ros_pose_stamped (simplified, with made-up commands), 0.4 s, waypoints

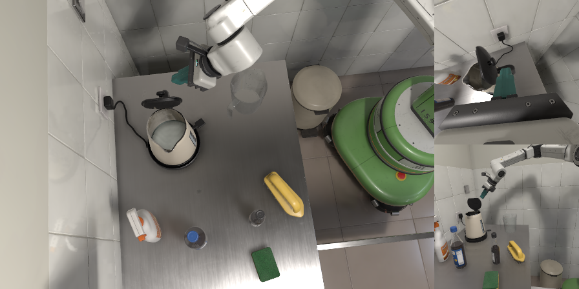R 809 -421 293, 54 -38 -75, -57 -82 1, 0. Camera 941 -1 1249, -12 -23 -97, -85 53 -1
pose: {position: {x: 0.8092, y: -0.4209, z: 0.2932}, orientation: {x: 0.892, y: -0.278, z: 0.339, w: 0.110}}
gripper: {position: 0.0000}

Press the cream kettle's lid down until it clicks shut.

pose: {position: {x: 0.8352, y: -0.4112, z: 0.2835}, orientation: {x: 0.896, y: -0.264, z: 0.342, w: 0.100}}
